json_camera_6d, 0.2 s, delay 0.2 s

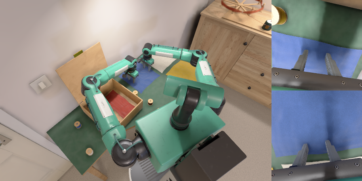R 95 -193 1349, 2 58 81, -76 -52 39, 45. L -33 -85 1267, 2 58 82, -76 -52 39, 45. Base. Camera 1019, -2 -58 -82
{"right": {"position": [0.095, -0.193, 1.349], "rotation": [-0.653, 0.625, -0.428, -0.757, -0.521, 0.395], "gripper": 0.045}, "left": {"position": [-0.033, -0.085, 1.267], "rotation": [-0.651, 0.629, -0.425, -0.759, -0.523, 0.389], "gripper": 0.045}, "base": [0.000, 0.000, 0.000]}

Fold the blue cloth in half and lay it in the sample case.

{"right": {"position": [0.095, -0.184, 1.361], "rotation": [-0.653, 0.625, -0.429, -0.757, -0.521, 0.393], "gripper": 0.045}, "left": {"position": [-0.033, -0.075, 1.281], "rotation": [-0.651, 0.629, -0.425, -0.759, -0.523, 0.388], "gripper": 0.045}, "base": [0.000, 0.000, 0.000]}
